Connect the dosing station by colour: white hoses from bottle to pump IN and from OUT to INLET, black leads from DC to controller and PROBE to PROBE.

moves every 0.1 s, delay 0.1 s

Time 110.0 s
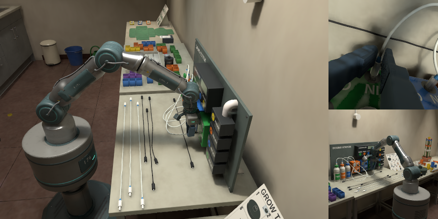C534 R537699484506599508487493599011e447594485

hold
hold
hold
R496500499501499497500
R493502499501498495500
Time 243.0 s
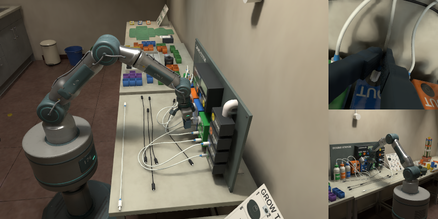C534 R535700500514598510483492598004e442589492

R499499499500501499513
hold
hold
R499498498500500500500
R498497498
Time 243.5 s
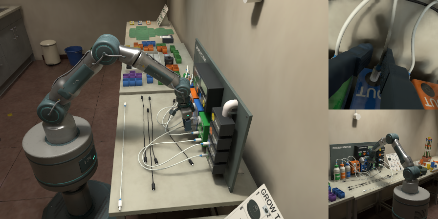C534 R535700500515598510484492598019e442589492

R496489497
R493481496500501500515
R488478492501503500500
R484482486501505500500
R479489475502510501500
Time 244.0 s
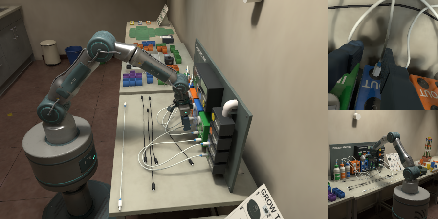C534 R531693497515598510487492599034e438585491

R474495467503515501500
R471498461504517501500
R470499460503518501500
R470499460503518501500
R470499460503518501500
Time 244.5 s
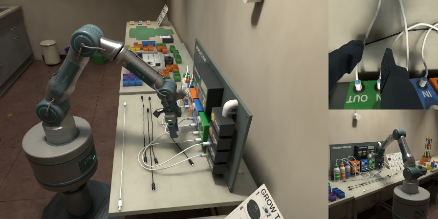C534 R515692477517598512519485597034e424575481

R471499460503519501500
R471500460503518501500
R471500460503518501500
R471499459503518501500
R472499460503518500500
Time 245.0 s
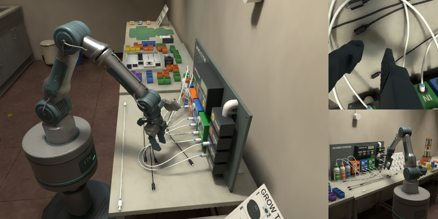C534 R500692457520597512549479585034e416571475

R473500460502518500500
R473500460502518501500
R473499460503518501500
R473499460503519500500
R473500460502519500500
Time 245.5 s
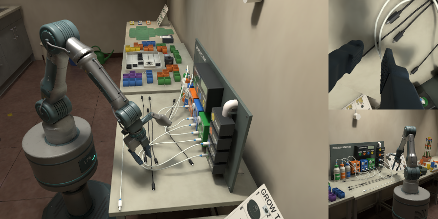C534 R484692435525596511574474562034e407569468

R474500460502518500500
R474500460502518500500
R474500459502518500500
R474500460502518500500
R477503463502517500500
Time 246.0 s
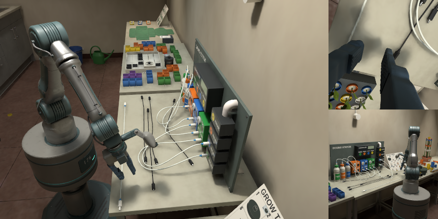C534 R469693413529596507590471531034e400568461

R480507466502515500500
R484513473501511500500
R489517480500506500500
R494519489
R498518495
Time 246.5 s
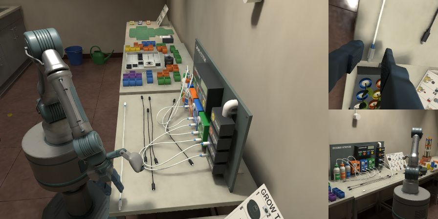C534 R460699398531595504595469510034e399571451

R500511500
hold
hold
hold
hold
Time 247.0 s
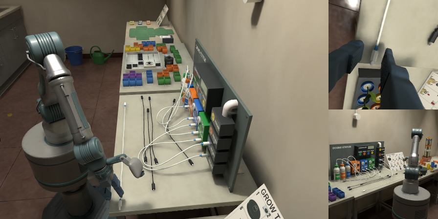C534 R460704397530595504595470511034e401573448

hold
hold
R500499502
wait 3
R499508502500500500484
R500516503
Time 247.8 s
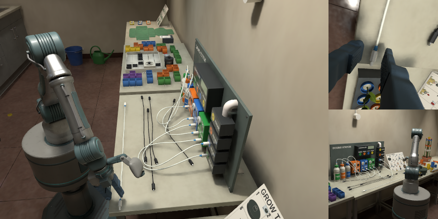C534 R460704398530595504595469511034e401573448

R501518503
R502514503
R502511502
R502510501
R501507501
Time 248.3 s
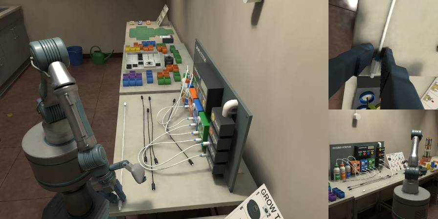C534 R461713399530595504595470511018e405577444

R500503501
R500503501500501500482
hold
hold
hold
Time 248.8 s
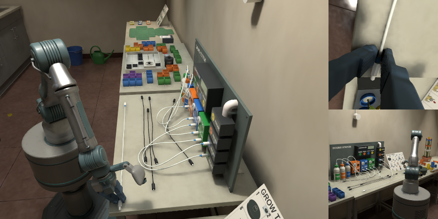C534 R461714398530595503595470510012e406578443

hold
hold
R501497501
R501488501
R500480501
R498477502
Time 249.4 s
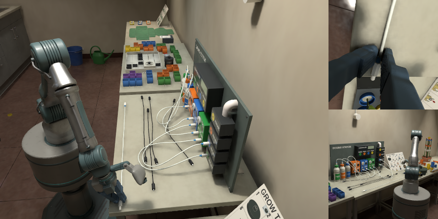C534 R462711398530595503595470510011e404576445

R499483502
R500491501
hold
R499499501
hold
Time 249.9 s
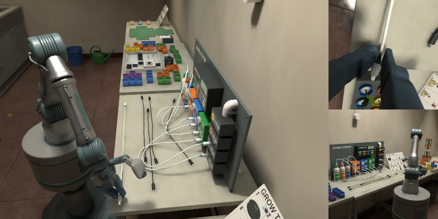C534 R462706398530595503595470510011e403574448

hold
R502489502500495499500
R506478504500490499500
R508468506500486498500
R510464508500484498500
